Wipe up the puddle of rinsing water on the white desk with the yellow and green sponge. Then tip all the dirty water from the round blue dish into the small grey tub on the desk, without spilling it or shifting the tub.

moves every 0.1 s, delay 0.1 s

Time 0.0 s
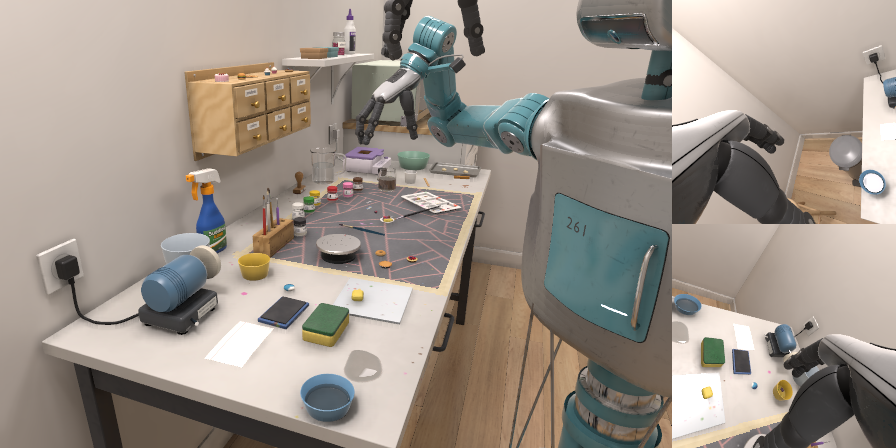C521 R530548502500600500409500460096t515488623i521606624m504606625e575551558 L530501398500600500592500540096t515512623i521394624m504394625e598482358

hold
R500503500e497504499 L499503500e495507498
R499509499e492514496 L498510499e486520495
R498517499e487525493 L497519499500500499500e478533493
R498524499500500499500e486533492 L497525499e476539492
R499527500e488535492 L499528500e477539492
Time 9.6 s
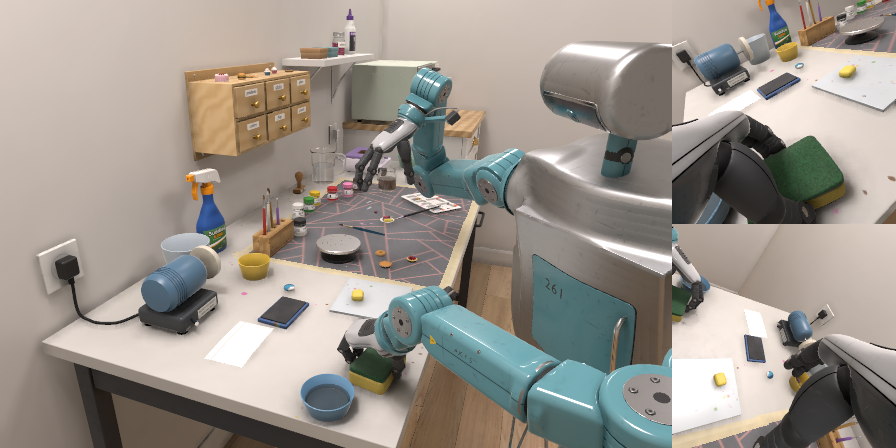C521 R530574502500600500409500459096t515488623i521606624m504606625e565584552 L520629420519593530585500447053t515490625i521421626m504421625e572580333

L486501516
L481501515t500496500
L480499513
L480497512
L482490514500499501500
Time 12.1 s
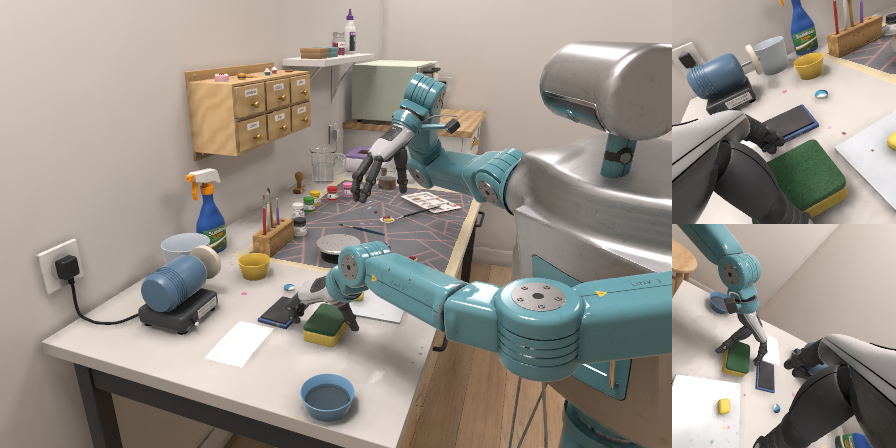C521 R525575484491600502424495435096t515488623i521606624m504606625e561576552 L497626450513594533593500464096t515512623i521395624m504394626e560576369

R490503462501482505500 L499473496
R491503462501482505500 L500467493
R491503463501481506500 L503466489501501501500
R491503463500481506500 L511471483503503504500e503487469
R490503462500482505500 L520479479504506506500e507492457
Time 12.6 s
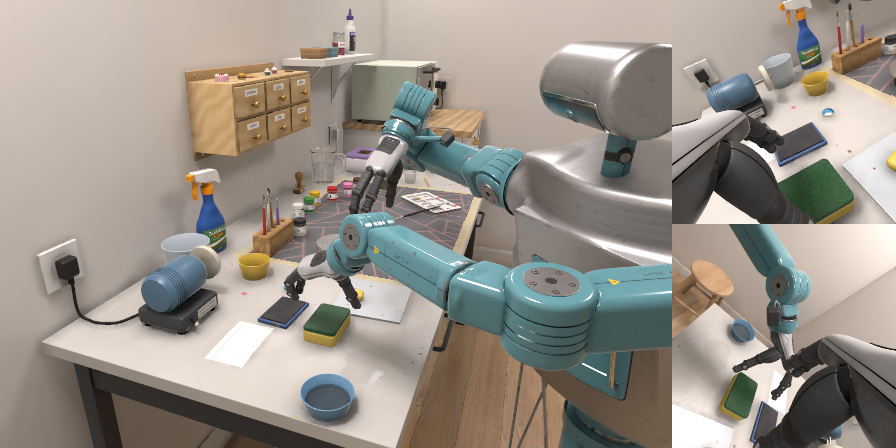C521 R520577465482598500450491414096t515488623i521606624m504606625e553563549 L498610445511593534593503462096t515512623i521395624m504394625e560569361

R491503462501482505500 L526486477505507508500
R490504462501482506500 L529489476506507508500
R490503463501482506500 L530491476506507508500
R491503463501482506500 L530492476506508508500
R491503463501482505500 L530492476506508508500
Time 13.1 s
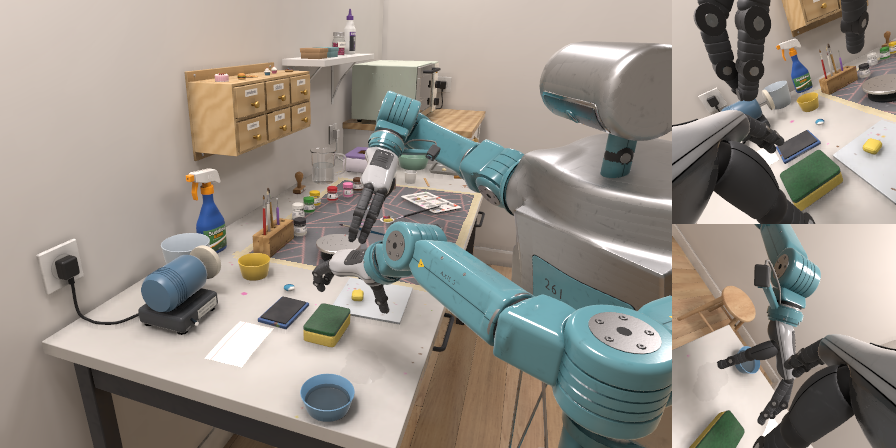C521 R514578445473596496481491402096t515488623i521606624m504606625e542549541 L513604433502590543585521452096t515512623i521395624m504394625e568571337

R490503463501482505500 L530491476506508508500e525506461
R490504463501482505500 L530490477506508509500e527504464
R491505464501482505500 L530491476506507509500
R491504463501482505500 L529491476506507508500
R490503463501482506500 L529492475505508508500
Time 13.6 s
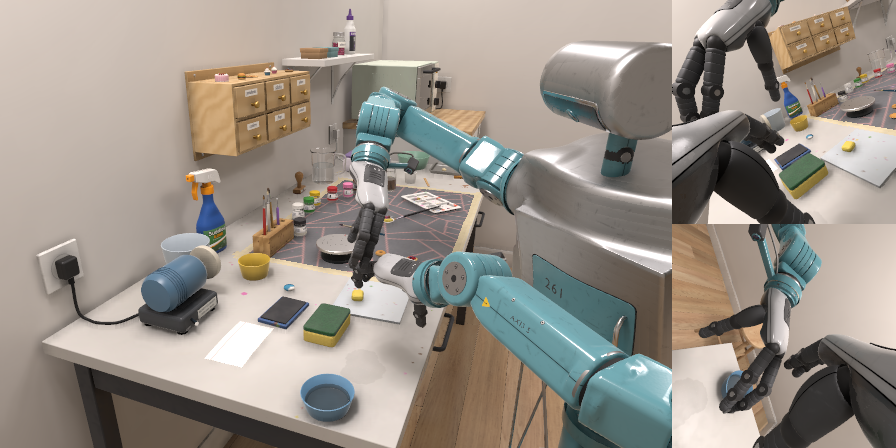C521 R509580426468594488514493401096t515488623i521606624m504606625e531539525 L528599421494585553574539445096t515512623i521395624m504394625e583575318

R490503463501482506500e479497466 L529492476505508508500
R490503464501482506500 L529492476506507508500
R490503464501482505500 L526493478505507507500e534497477
R491503465501483505500 L523493481504506507500e531497482
R493503472501486504500 L517495487504504505500e523500489
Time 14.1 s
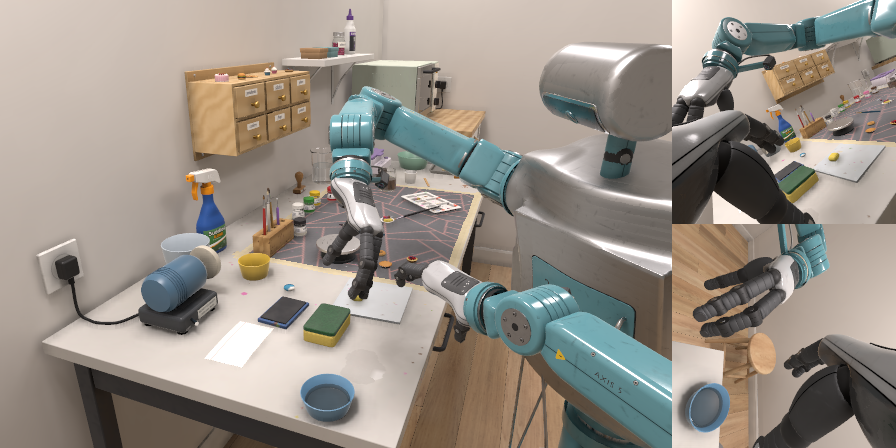C521 R504581407464591480545498411096t515488623i521606624m504606625e521538507 L541595409489578561560554441096t515512623i521395624m504394625e600575305

R494502480500490503500 L511497491503503503500
R497501490500495502500 L505499496
R499500497 L502500499
hold
hold
